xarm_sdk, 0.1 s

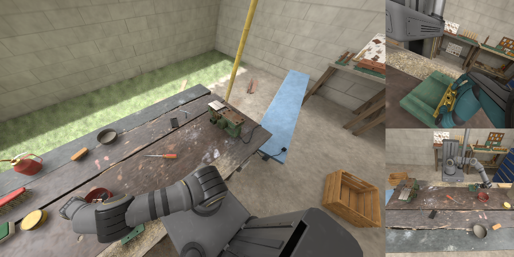R 218 345 824, -5 -43 -90, -99 10 1, 26, tips 14 13 91, 13 67 91, 6 36 55. Base. Head -38 52. Camera -2 113 1559, 49 -39 -78, -62 -78 0
arm.set_servo_cartesian([218.4, 344.7, 823.9, 179.6, -25.7, -95.8])
arm.set_gripper_position(273)
arm.move_thumb(14.4, 13.1, 90.5)
arm.move_index(13.3, 66.8, 91.2)
arm.move_middle(5.6, 36.4, 55.4)
base.move(0.0, 0.0, 0.0)
head.move(-38.3, 51.5)

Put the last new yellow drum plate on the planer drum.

arm.set_servo_cartesian([218.2, 344.2, 825.3, 179.5, -25.8, -95.8])
arm.set_gripper_position(118)
arm.move_thumb(14.2, 18.7, 89.5)
arm.move_index(14.1, 60.4, 90.1)
arm.move_middle(5.6, 37.4, 53.2)
base.move(0.0, 0.1, 0.0)
head.move(-38.2, 51.5)
